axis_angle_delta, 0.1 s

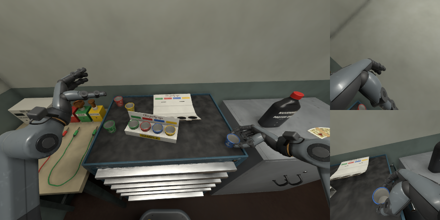R 393 -304 48, 15 69 -71, 94 -32 -11, 29, tips 16 14 124, 26 75 125, 6 44 67, -13 41 60. L 481 259 265, 78 -63 -7, -60 -71 -36, 96, tips 17 13 122, 29 -106 123, 6 -107 125, -18 -107 121. Camera 133 0 464, 73 0 -69, 0 -100 0

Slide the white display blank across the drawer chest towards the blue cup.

right position: -0.1 -0.4 0.1; gripper: 4.2; thumb: 0.0 -1.0 0.0; index: 0.1 1.2 0.0; middle: 0.0 0.0 0.4; ring: 0.0 -0.1 0.3
left position: 0.0 0.0 0.0; rotation: 0.02 0.15 -0.99 0.1
